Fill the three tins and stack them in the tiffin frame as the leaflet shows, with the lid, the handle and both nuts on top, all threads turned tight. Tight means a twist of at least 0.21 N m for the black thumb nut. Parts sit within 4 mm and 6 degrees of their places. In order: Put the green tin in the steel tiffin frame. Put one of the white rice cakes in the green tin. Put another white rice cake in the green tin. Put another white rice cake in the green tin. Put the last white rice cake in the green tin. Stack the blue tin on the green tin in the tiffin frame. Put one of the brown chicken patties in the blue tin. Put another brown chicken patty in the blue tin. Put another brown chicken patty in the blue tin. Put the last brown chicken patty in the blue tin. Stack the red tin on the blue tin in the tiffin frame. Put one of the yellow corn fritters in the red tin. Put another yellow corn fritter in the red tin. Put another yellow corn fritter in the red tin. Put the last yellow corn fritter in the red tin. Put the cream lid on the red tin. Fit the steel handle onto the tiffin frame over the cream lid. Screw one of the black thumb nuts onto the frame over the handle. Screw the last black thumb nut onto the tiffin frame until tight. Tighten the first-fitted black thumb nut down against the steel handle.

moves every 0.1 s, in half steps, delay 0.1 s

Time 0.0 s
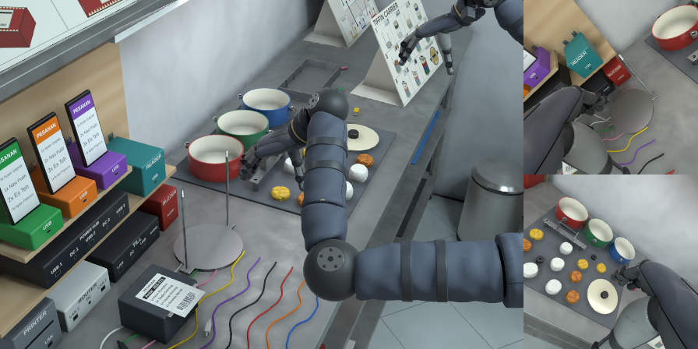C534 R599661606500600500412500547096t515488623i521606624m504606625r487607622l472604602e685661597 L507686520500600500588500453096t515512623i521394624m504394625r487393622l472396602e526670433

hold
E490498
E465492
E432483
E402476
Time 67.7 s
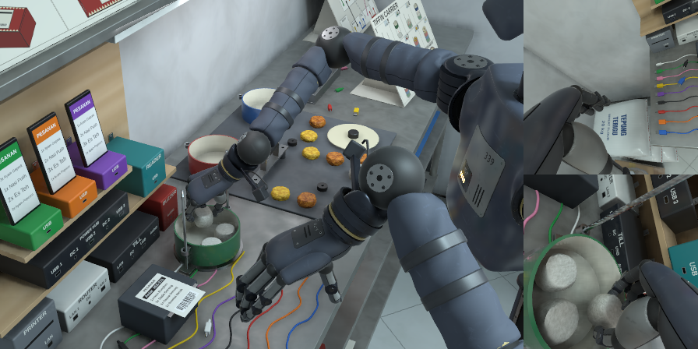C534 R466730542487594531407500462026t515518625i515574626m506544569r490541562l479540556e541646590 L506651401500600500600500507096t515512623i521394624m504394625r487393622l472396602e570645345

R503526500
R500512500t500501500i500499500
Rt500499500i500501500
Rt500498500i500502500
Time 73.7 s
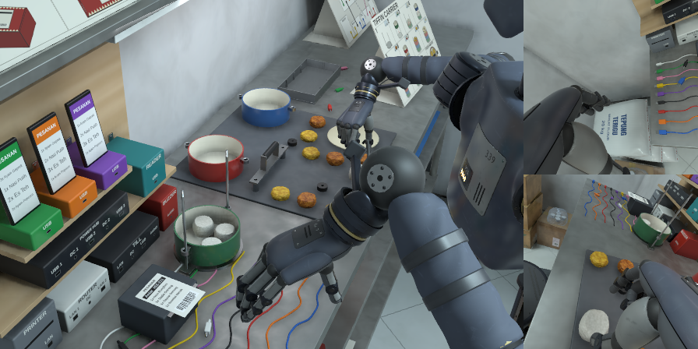C534 R565726603512596474432489428040t515509625i515584626m506543574r490540566l479539560e639663599 L506651400500600500600500507096t515512623i521394624m504394625r487393622l472396602e570645345

R501556499t500502500i500498500r499500500l500499500
R500542500503500500500t500502500i500497500l500500499e493520496
R500526500t500503500i500497500m500500498r500500498l500500498
R500512500t500500499i500501500m500500501r500500501l500500501
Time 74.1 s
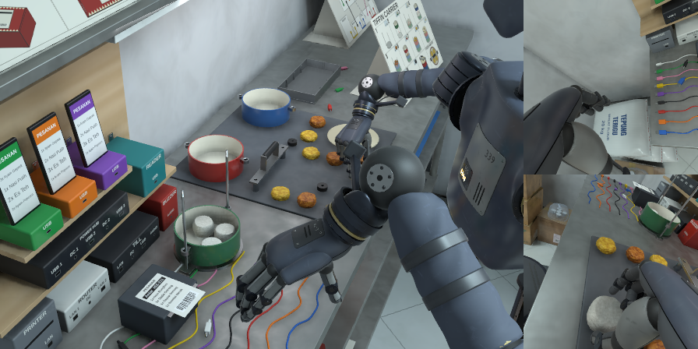C534 R565736603512596475432490427035t515512625i515581626m506543574r490540566l479539559e637667598 L506651401500600500600500507096t515512623i521394624m504394625r487393622l472396602e570645345

Rt500499500i500502500m500500501r500500501l500500501
hold
Rt500504500i500496499
Rt500505500i500495500
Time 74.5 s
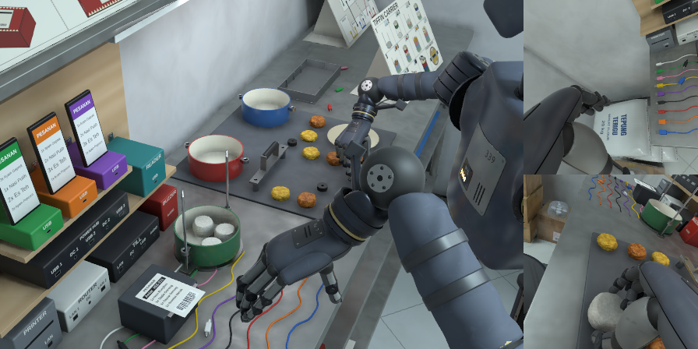C534 R565737603512596476432490427034t515513624i515581625m506543574r490540566l478539560e637667598 L506651401500600500600500507096t515512623i521394624m504394625r487393622l472396602e570645345

R501500499t500505500i500495500
Rt500499500i500495500
Rt501500500i500499500
Rt501503500i501497500m500500498r500500499l501500499
Rm500500497r500500497l501500498
Rt500504500i500496500m500500497l500500497
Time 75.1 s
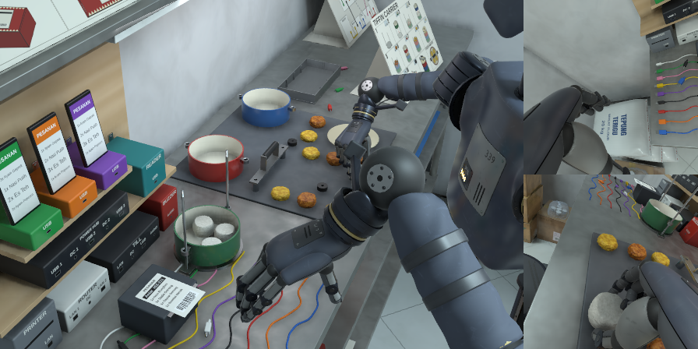C534 R565737603512596476432490427029t515515625i515576626m506543573r490540565l479539559e637667598 L506651401500600500600500507096t515512623i521394624m504394625r487393622l472396602e570645345

Rt500504499m500500497r500500497
Ri500495499r500501498l500501498
hold
Rt500504500
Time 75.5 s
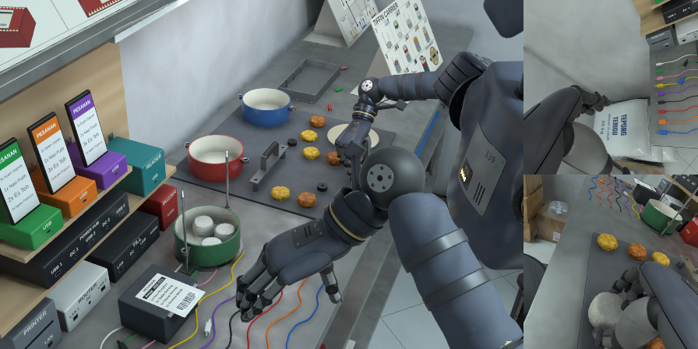C534 R566737603512596476432490427028t515516624i515575625m506543570r490541562l478540556e637667598 L506651401500600500600500507096t515512623i521394624m504394625r487393622l472396602e570645345

R500492500
R500484500
R500476500
R500470500
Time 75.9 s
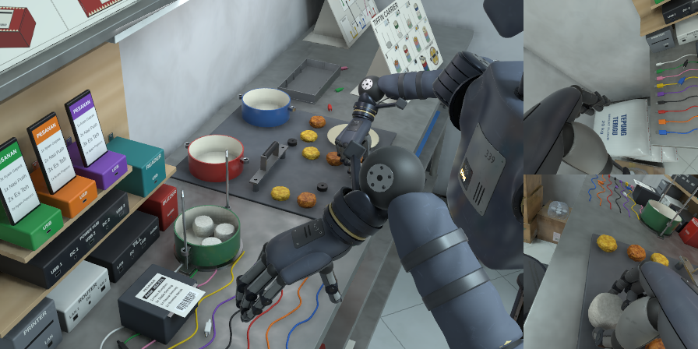C534 R566735603512596476432490427028t515516624i515574625m506543570r490541562l479540556e638666598 L506651401500600500600500507096t515512623i521394624m504394625r487393622l472396602e570645345

R500466500
R500466500
R500472500
R500480500
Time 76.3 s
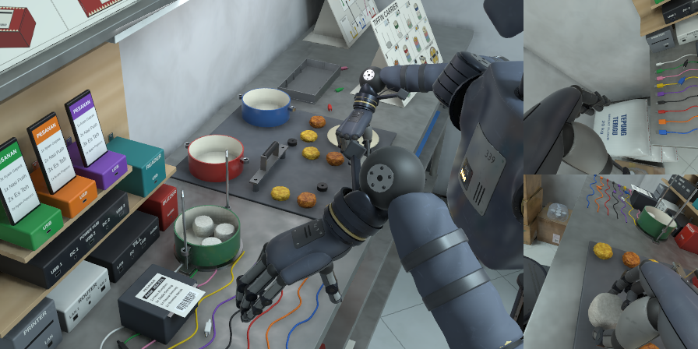C534 R565728603512596476432490427027t515517624i515574625m506543570r490541562l479540556e639663598 L506651401500600500600500507096t515512623i521394624m504394625r487393622l472396602e570645345

R500488500
hold
hold
hold
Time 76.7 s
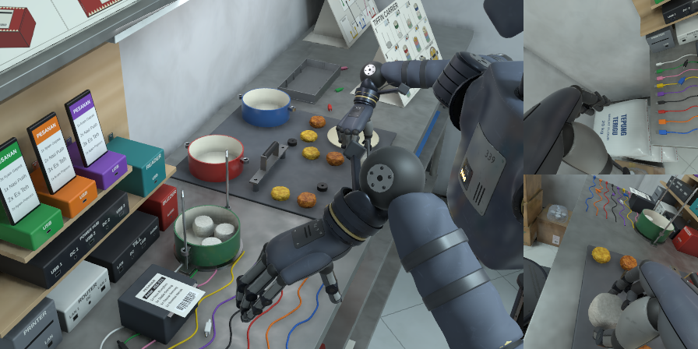C534 R565726603512596476432490427027t515517624i515574625m506543570r490541562l479540556e640663598 L506651401500600500600500507096t515512623i521394624m504394625r487393622l472396602e570645345

R499488499
R493474499500502500500
R475456497500508500500
R453446496500514500500
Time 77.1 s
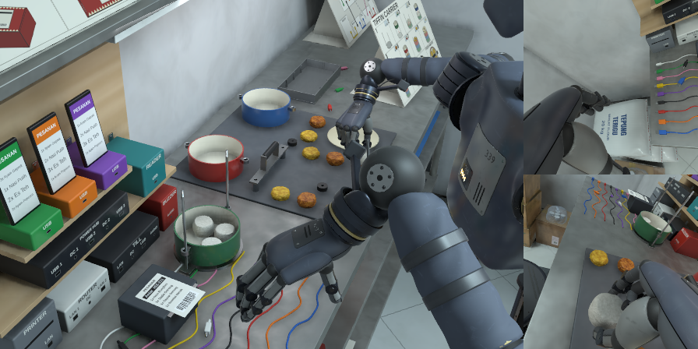C534 R563721603511596475430490429027t515517624i515574625m506543570r490541562l479540556e640661599 L506651401500600500600500507096t515512623i521394624m504394625r487393622l472396602e570645345

R429450491500518500500
R411460490499524501500e462500521
R404464488499528501500e459500521
R405464487500530500500e459494521
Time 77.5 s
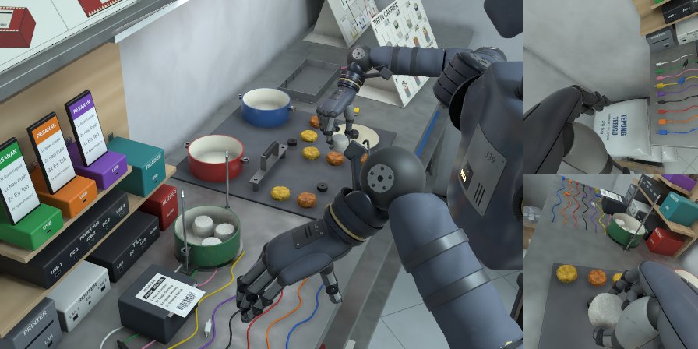C534 R545711600507596473419490442027t515517624i515574625m506543570r490541562l479540556e632660603 L506651401500600500600500507096t515512623i521394624m504394625r487393622l472396602e570645345

R407464483500530500500
R408464481501530501500
R407464480501532501500
R407464477500534503500
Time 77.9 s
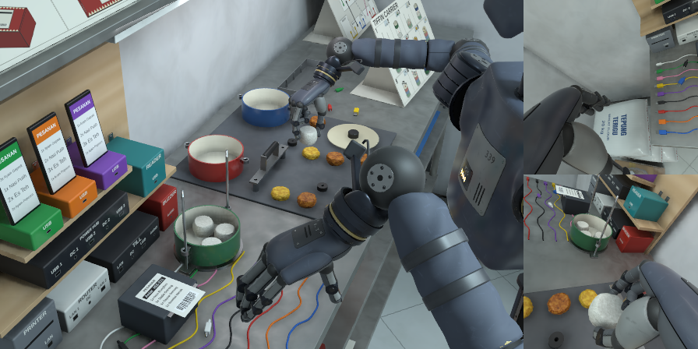C534 R524703596501596473408490462027t515517624i515574625m506543570r490541562l479540556e622655608 L506651401500600500600500507096t515512623i521394624m504394625r487393622l472396602e570645345

R408466476499534501500
R412466474500534500500e446472517
R415468472501536501500e446472514
R418468469501536501500e445468513
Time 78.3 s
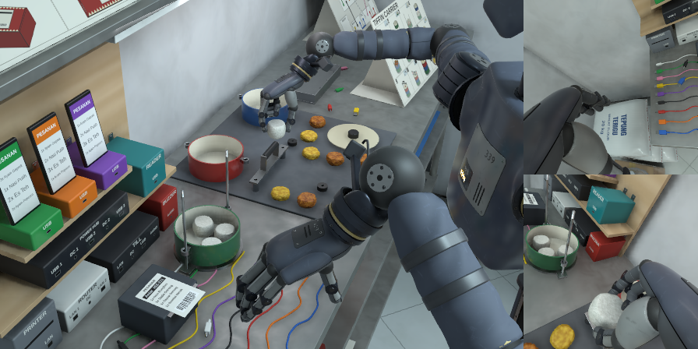C534 R504696591494596473401490487026t515517624i515574625m506543570r490541562l479540556e610648612 L506651401500600500600500507096t515512623i521394624m504394625r487393622l472396602e570645345

R424470466501536501500e438472508
R428472464501536501500
R432472463500536503500
R438476460500536500500
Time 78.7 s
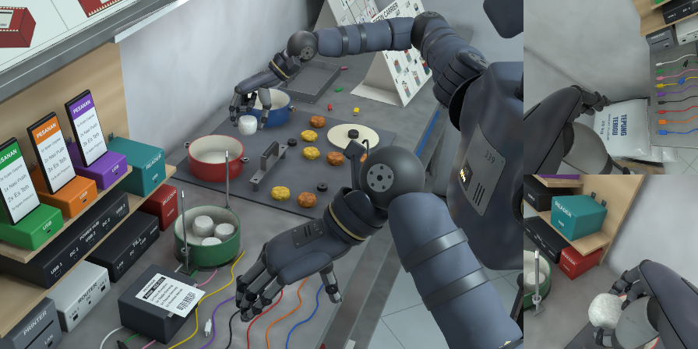C534 R488690583486596476401490514026t515517624i515574625m506543570r490541562l479540556e596642614 L506651401500600500600500507096t515512623i521394624m504394625r487393622l472396602e570645345

R442476459500536500500
R445478459500536500500
R448480456499536501500
R453482453499534501500t501504500
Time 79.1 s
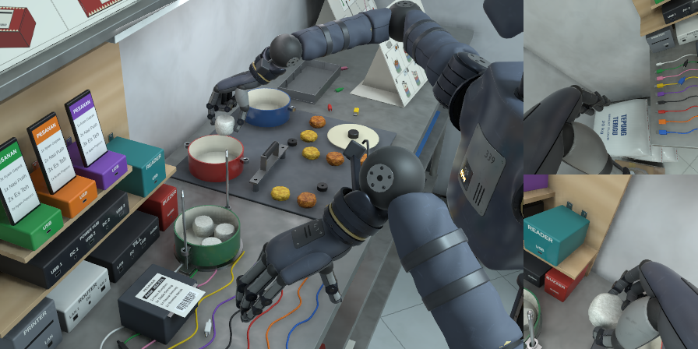C534 R475685574481596480409490539026t515517624i515574625m506543570r490541562l479540556e579635611 L506651401500600500600500507096t515512623i521394624m504394625r487393622l472396602e570645345

R458484452500534500500
R462484450500536500500
R465484448500536500500e418466460
R469486446500536500500e415468452
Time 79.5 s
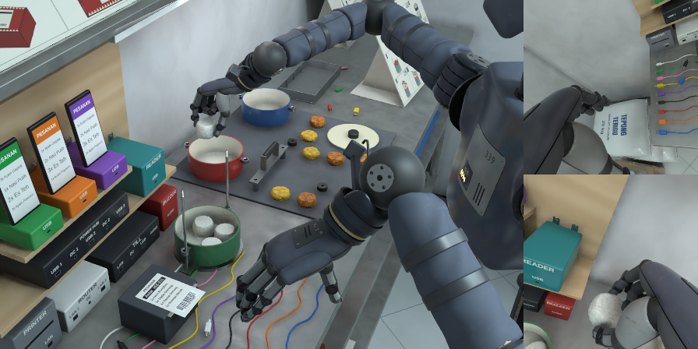C534 R466682563476596485422490562026t515518625i515574625m506543570r490541562l479540556e562629604 L506651401500600500600500507096t515512623i521394624m504394625r487393622l472396602e570645345

R473488445501536501500e417472445
R478492441500536500500e421474440
R482492439500536500500
R486494438501536499500
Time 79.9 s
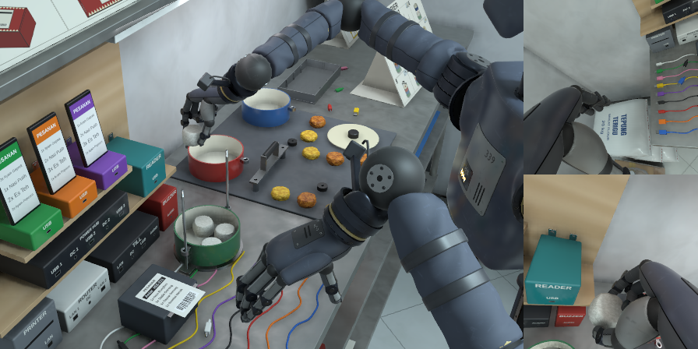C534 R461680551472596493442489581026t515518625i515574625m506543570r490541562l479540556e544623592 L506651401500600500600500507096t515512623i521394624m504394625r487393622l472396602e570645345

R490496436501534499500
R493496436500534500500
R497498441500532500500e449494429
R500500446500528500500e458492432
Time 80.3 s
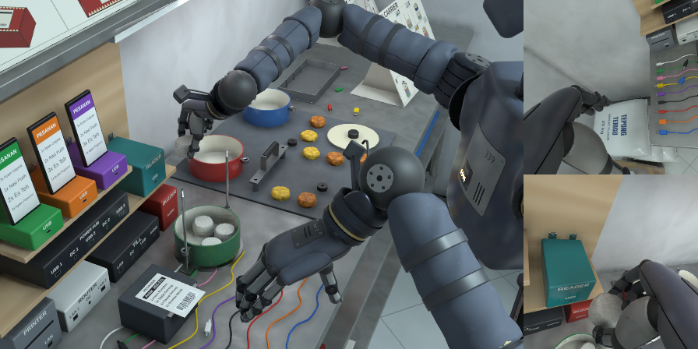C534 R459679538472596500464489593026t515518625i515574625m506543570r490541562l479540556e531621576 L506651400500600500600500507096t515512623i521394624m504394625r487393622l472396602e570645345

R503500455500524500500
R503500466500518500500
R501500482500510500500
hold
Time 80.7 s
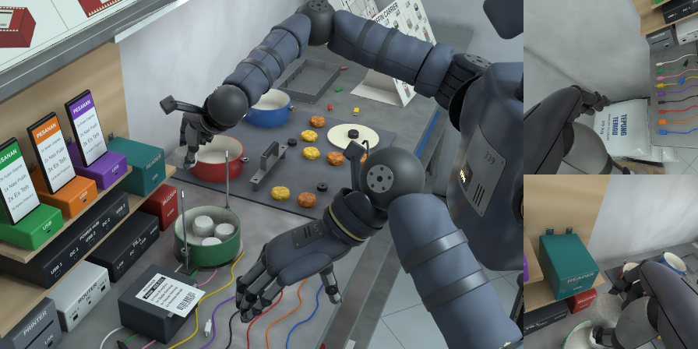C534 R460679530472596504478489597026t515518625i515574625m506543570r490541562l479540556e526621567 L506651400500600500600500507096t515512623i521394624m504394625r487393622l472396602e570645345

R501500501
hold
hold
hold
R500512500
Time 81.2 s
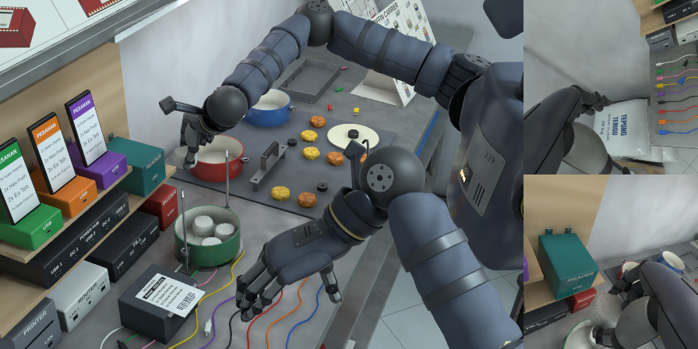C534 R460679530472596504478489597026t515518625i515574625m506543570r490541562l479540556e526621567 L506651401500600500600500507096t515512623i521394624m504394625r487393622l472396602e570645345

R500530500
R500558500
R499580501499500499500e490536493
R500596500e489540489
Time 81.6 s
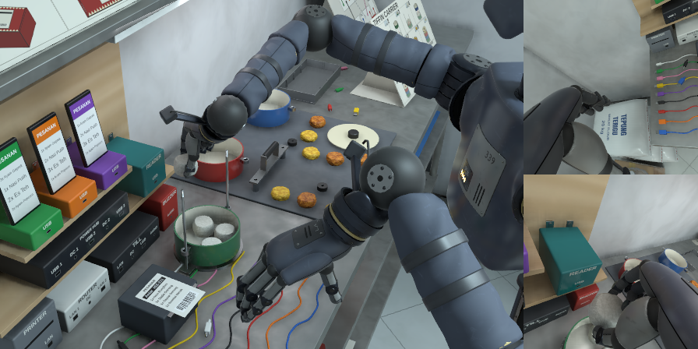C534 R460689530472596504478489597026t515518625i515574625m506543570r490541562l479540556e524627566 L506651401500600500600500507096t515512623i521394624m504394625r487393622l472396602e570645345

R500604500
R501608501
R501606501
R501602499e492556477
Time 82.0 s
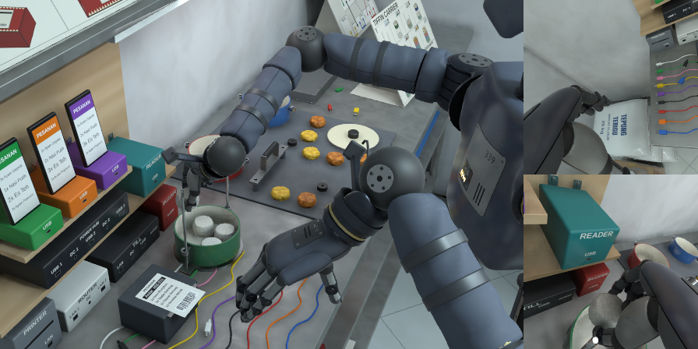C534 R459712530473596504478490597026t515518625i515574625m506543570r490541562l479540556e522640563 L506651400500600500600500507096t515512623i521394624m504394625r487393622l472396602e570645345

R501596499e494548477
R500576500e496540479
R501554501t499503499
R503536500
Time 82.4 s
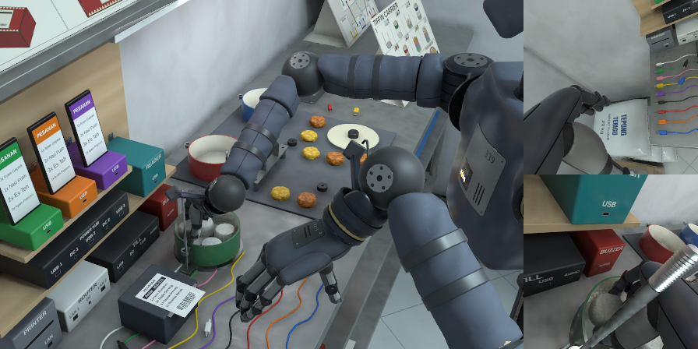C534 R459731530473596504478490597026t515518625i515574625m506543570r490541562l479540556e521649558 L506651400500600500600500507096t515512623i521394624m504394625r487393622l472396602e570645345

R501526501i500498500
R500512500t501501500i500499500
Rt501499501i500501500
Rt501497501i500502500
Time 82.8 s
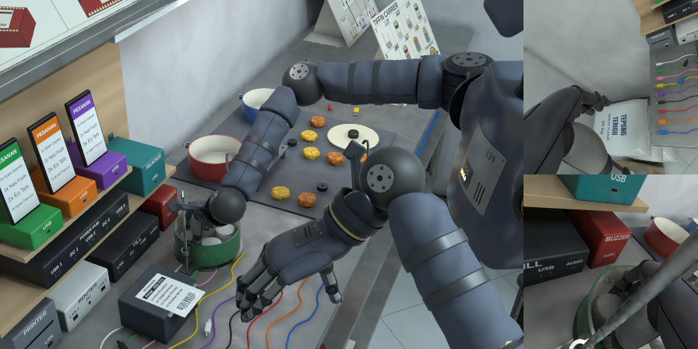C534 R460735530473596504478490597026t515518624i515574625m506543570r490541562l479540556e521651557 L506651401500600500600500507096t515512623i521394624m504394625r487393622l472396602e570645345

R500500500t500496500i500503500
Rt500496500i500504500
Rt500494500i500507500m500500502r500500502l500500502
Rt500495500i500506500m500500503
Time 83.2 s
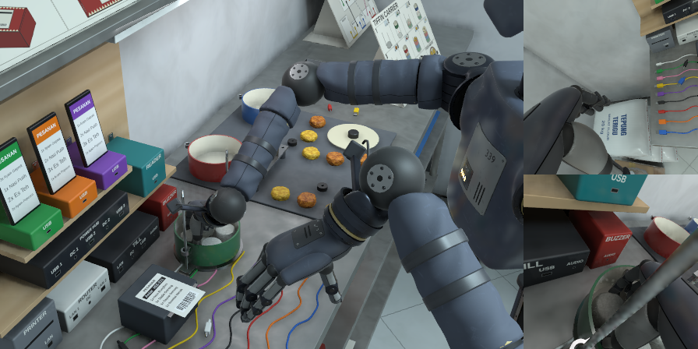C534 R460735530473596504477490597034t515512625i515580625m506543570r490541562l478540556e521651557 L506651401500600500600500507096t515512623i521394624m504394625r487393622l472396602e570645345

Ri500504500m500500504r500500502
Rr500500502l500500501
hold
Rl500500501
Rr500499501
Rl501499501
hold
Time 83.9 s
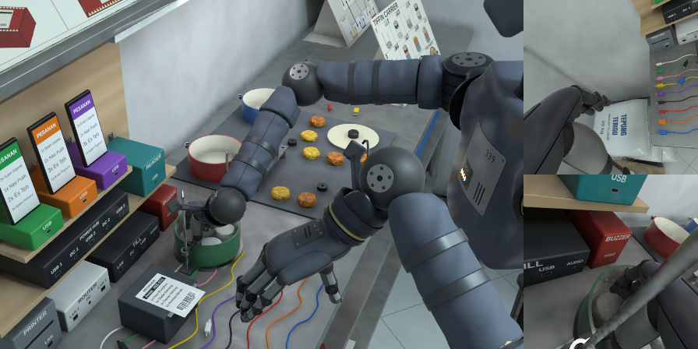C534 R460735530473596504477490597040t515509625i515584625m506543574r490540566l479539559e521651557 L506651400500600500600500507096t515512623i521394624m504394625r487393622l472396602e570645345

hold
R500492500
R500482500
R500474500
R501466501
R501450501e499468510
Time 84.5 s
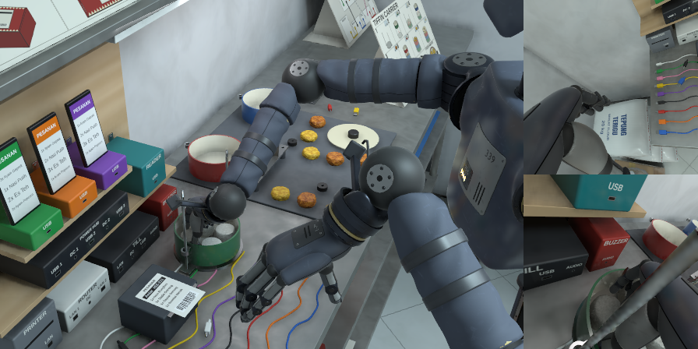C534 R460731530473596504477490597040t515509625i515584625m506543574r490540566l479539559e521648559 L506651400500600500600500507096t515512623i521394624m504394625r487393622l472396602e570645345

R500434500e501458516
R500416500e503450517
R500408500
R500404500
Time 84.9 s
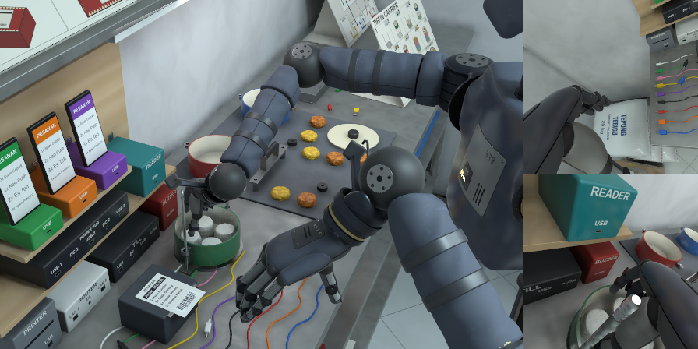C534 R460715530473596504477490597040t515509625i515584625m506543574r490540566l479539559e522638563 L506651401500600500600500507096t515512623i521394624m504394625r487393622l472396602e570645345

R500404500
R500404500e508452511
R500408500e508448506
R500414500
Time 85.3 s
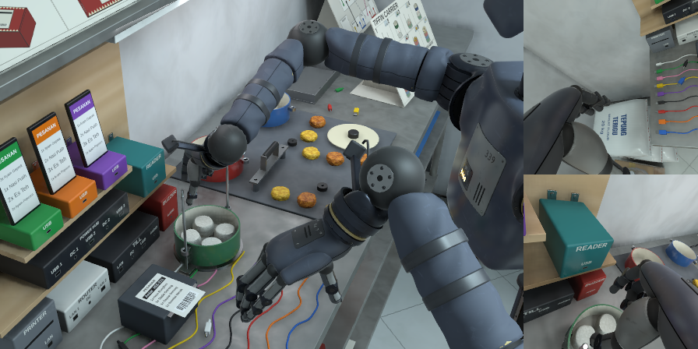C534 R460694530473596504478490597040t515509625i515584625m506543574r490540566l479539559e524627566 L506651401500600500600500507096t515512623i521394624m504394625r487393622l472396602e570645345

R500426500
R500448500
R500468500
R499486501
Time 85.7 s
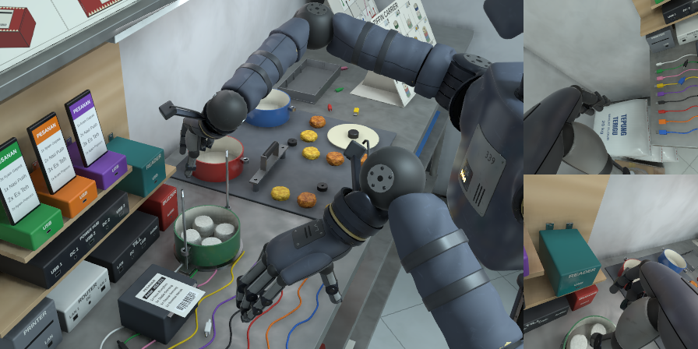C534 R460680530473596504477490597040t515509625i515584625m506543574r490540566l479539559e526622567 L506651400500600500600500507096t515512623i521394624m504394625r487393622l472396602e570645345

R499496501
R500500500
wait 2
Rt500498500i501504501m500500505r500500501
Rt500492501i502511501m499503521r500498512l501498505
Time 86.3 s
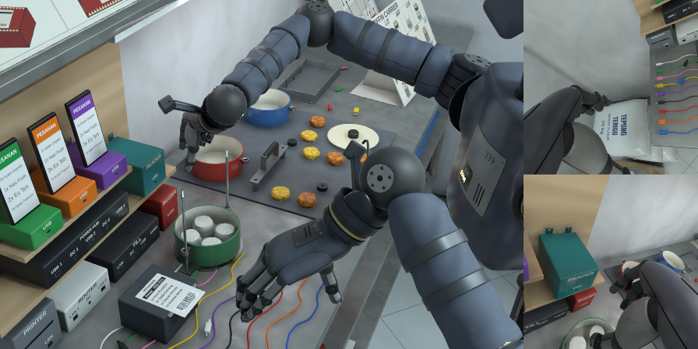C534 R460679530473596504478490597041t515508625i515585626m506543575r490540566l479539559e526622567 L506651401500600500600500507096t515512623i521394624m504394625r487393622l472396602e570645345

Rt500484500i504517500m498524542r498513541l501500526
Rt500483498i505516498m498555543r495539553l497524546
Rt500488498i504510498m499552527r497564538l491559538
Rm500537507r500547514l492559516
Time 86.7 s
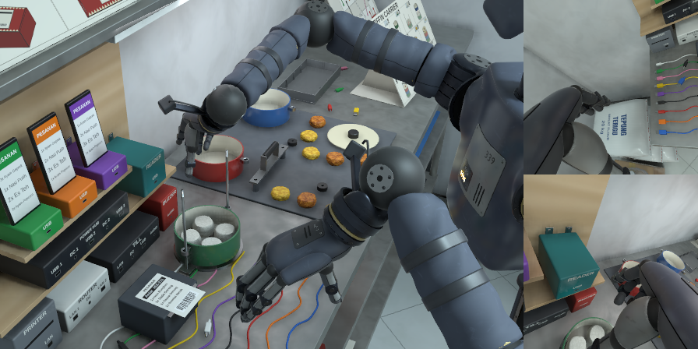C534 R460679530473596504477490597092t515490624i520603625m504590625r486577622l475564608e526622567 L506651401500600500600500507096t515512623i521394624m504394625r487393622l472396602e570645345

Rm500516500r502524500l496539495
Rr501512498l501513495
R500500503t500507501i500496501m500496499r500499499l501496502
R494500520t500515501i500488501m500489500r500490499l501490504
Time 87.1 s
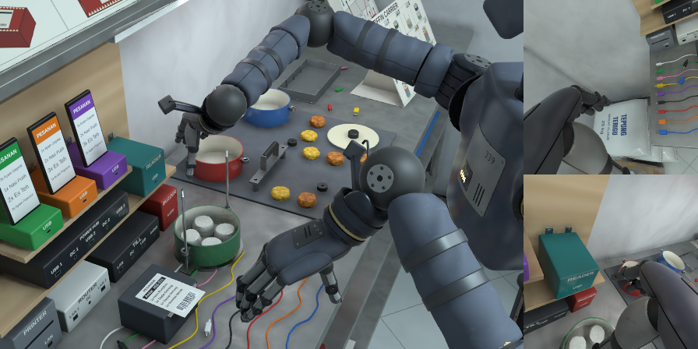C534 R460679530473596504478490597096t515490623i521605625m504604625r488603622l472600605e526622567 L506651400500600500600500507096t515512623i521394624m504394625r487393622l472396602e570645345

R489498540503500500500t500516501i500487501m500488500l500491504
R484498558504500499500t500513500i500489500m500488500r500488500l500491502e514496525
R481498569504500499500t500513500i500489500m500488500r500488500l500486501e517494528
R480500585504500499500t500514500i500489500m500488500r500488500l500488500e521500535
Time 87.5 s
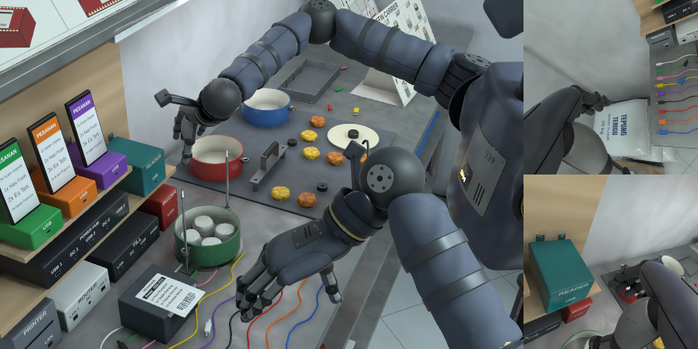C534 R456679542474596506477488597064t515509624i521588626m504588625r488586622l473584610e529621572 L506651401500600500600500507096t515512623i521394624m504394625r487393622l472396602e570645345

R480500596504502499500t500512500i500489500m500488500r500488500l500489500e525502540
R480500602506502497500t500510500i500489500m500488500r500488500l500496500
R483502605506502497500t500503500i500492500m500492500r500497500l500499500
R487506606506500497500t500502500i500498500m500499500r500497500l500499500
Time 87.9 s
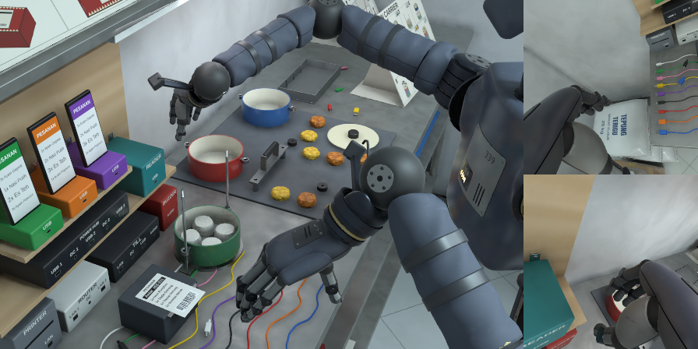C534 R452679564476597510478485596037t515522624i521574626m504573625r488573622l473575609e534623581 L506651400500600500600500507096t515512623i521394624m504394625r487393622l472396602e570645345

R490506606506500497500i500496500m500497500r500497500l500497500e525508534
R495506606507502499500t500501500i500497500m500499500e525506531
R501508606507502499500t500502500m500498500e528504531
R505512605508502497500i500498500
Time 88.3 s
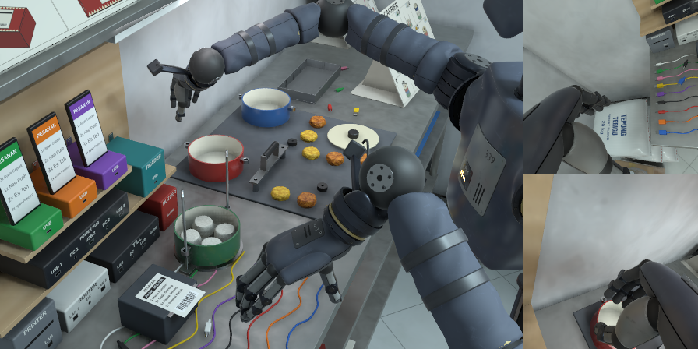C534 R451681588478597514478481596034t515523624i521571626m504572625r488570622l472572609e540624588 L506651401500600500600500507096t515512623i521394624m504394625r487393622l472396602e570645345

R510512603508502497500t500504499i500498499m500498499
R518516603507502496500t500502500i500498500m500499500
R524516603506502497500t500500501i500499500m500498500
R529518600507502499500t500499500i500501500e535510530
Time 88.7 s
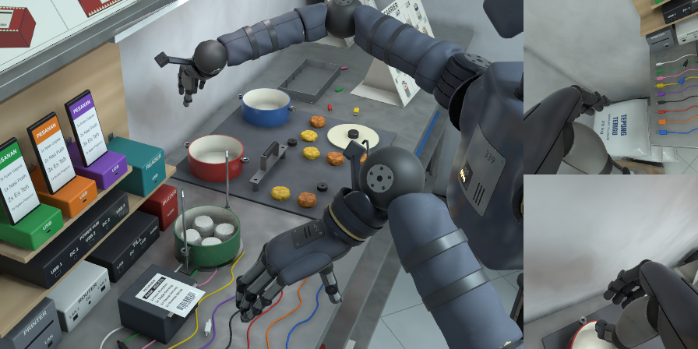C534 R454684611481596520479477595029t515525624i521569625m504570625r488570622l472572609e547628595 L506651401500600500600500507096t515512623i521394624m504394625r487393622l472396602e570645345

R535520595508500497500i500501500m500499500e534510528
R541522592508502497500e540510528
R548524591507502496500e541518530
R555526586507502496500e549526533
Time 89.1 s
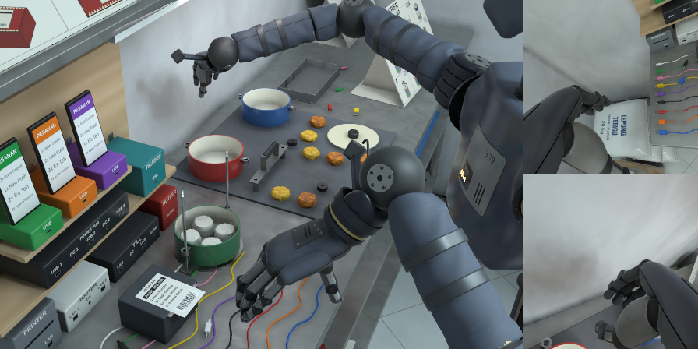C534 R463689632484595525479472594030t515524624i521570625m504569625r488570622l472572609e555631601 L506651400500600500600500507096t515512623i521394624m504394625r487393622l472396602e570645345

R561530584507502499500
R566530578507502499500
R571530571507502496500
R575532567507502496500
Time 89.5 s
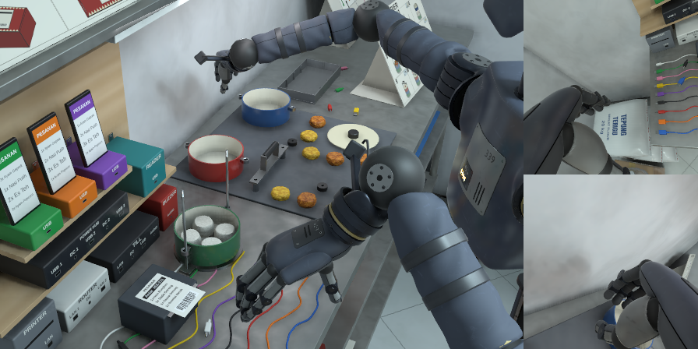C534 R478696649487594530480467592030t515524624i521570625m504569625r488570622l472572609e567635607 L506651401500600500600500507096t515512623i521394624m504394625r487393622l472396602e570645345

R578534564507502496500
R580534558507502499500
R582534551506502497500
R575532544506500497500
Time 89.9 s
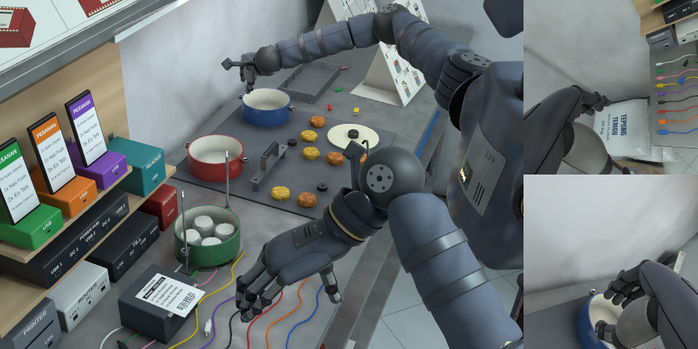C534 R495703662490593535480463591030t515524624i521570625m504569625r488570622l472572609e580639612 L506651401500600500600500507096t515512623i521394624m504394625r487393622l472396602e570645345

R564526536504500499500
R552520524504502499500
R540516517
R521510510
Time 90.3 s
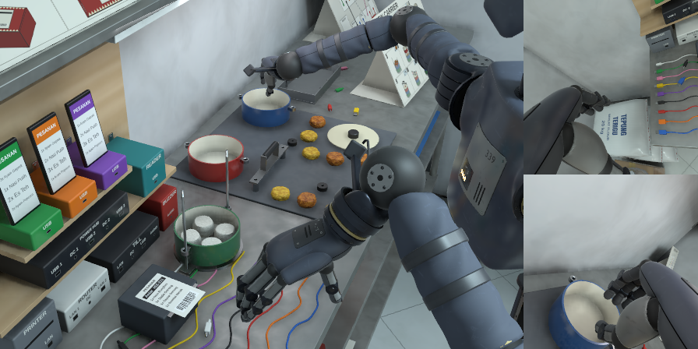C534 R507708669491592538480461590030t515524624i521570625m504569625r488570622l472572609e589640613 L506651401500600500600500507096t515512623i521394624m504394625r487393622l472396602e570645345

R507502504
hold
hold
R500512500t500499500r500499500l500499500
